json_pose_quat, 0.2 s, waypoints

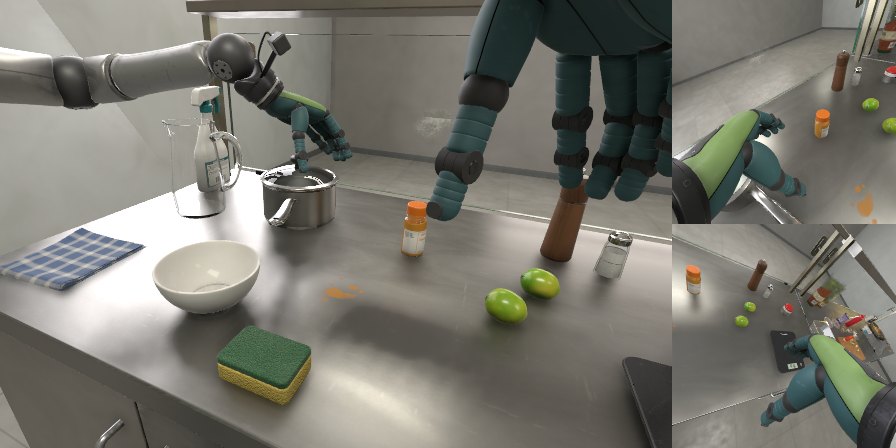R 610 -176 284, 0 0 -100, 99 13 0, 96, tips 15 -12 123, 21 106 124, 4 106 125, -13 107 122, -28 104 102. L 649 288 180, 25 -38 -89, -90 -44 -6, 92, tips 15 7 124, 21 -100 125, 4 -100 125, -12 -101 122, -28 -101 104. Camera 437 -326 348, 33 85 -42, 94 -35 3
{"right": {"position": [0.610, -0.176, 0.284], "rotation": [0.000, 0.661, 0.750, 0.000], "gripper": 0.096, "thumb": [0.015, -0.012, 0.123], "index": [0.021, 0.106, 0.124], "middle": [0.004, 0.106, 0.125], "ring": [-0.013, 0.107, 0.122], "little": [-0.028, 0.104, 0.102]}, "left": {"position": [0.649, 0.288, 0.180], "rotation": [0.099, 0.820, -0.521, 0.213], "gripper": 0.092, "thumb": [0.015, 0.007, 0.124], "index": [0.021, -0.100, 0.125], "middle": [0.004, -0.100, 0.125], "ring": [-0.012, -0.101, 0.122], "little": [-0.028, -0.101, 0.104]}}

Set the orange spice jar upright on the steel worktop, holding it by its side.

{"left": {"position": [0.698, 0.287, 0.169], "rotation": [0.125, 0.827, -0.474, 0.274], "ring": [-0.013, -0.101, 0.122]}}
